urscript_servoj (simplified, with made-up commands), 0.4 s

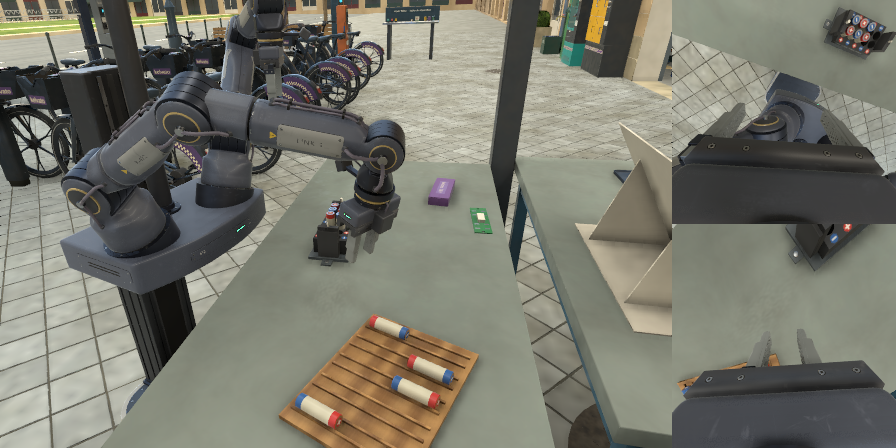R joints -12 63 7 46 -16 89 41, 584 -57 108, -24 9 -97, 33 94 0, 37. L joints -52 -28 -13 113 -22 107 66, 200 241 323, 0 -1 -100, 48 -88 1, 110. Torso joints 519. Base. Camera 895 -699 529, -44 78 -45, 88 47 -4
right: servoj([-0.2144, 1.0914, 0.1199, 0.8101, -0.2789, 1.5561, 0.7119])
right: rq_move(169)
left: servoj([-0.9090, -0.4962, -0.2220, 1.9803, -0.3793, 1.8634, 1.1537])
left: rq_move(0)
set_torso([0.519])
set_base([0.000, 0.000, 0.0000])

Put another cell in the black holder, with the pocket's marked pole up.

right: servoj([-0.1608, 0.9441, 0.0099, 1.0718, -0.5095, 1.0313, 0.5882])
right: rq_move(162)
set_base([0.000, 0.000, -0.0001])
